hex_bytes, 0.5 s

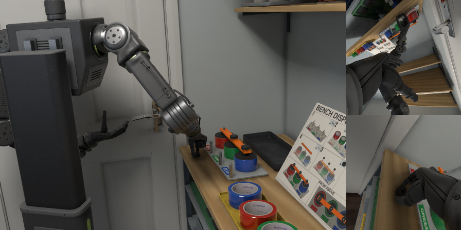R 55 592 1514, 0 100 0, 38 0 92, 19, tips 14 17 104, 13 59 105, 6 38 53, -9 36 47, -18 35 42. L -256 402 1473, 46 -88 16, -88 -41 25, 81, tips 13 10 103, 18 -89 104, 3 -90 105, -11 -90 102, -24 -88 86. Base. Camera 607, -2 27 96, 100 7 0

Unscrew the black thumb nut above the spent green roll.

77C80854680180080EA6E7F37BD8017FF8538018008038488027E38417FB7ED835800800800800800800000800800800800800800800800800800800800800800800800800800
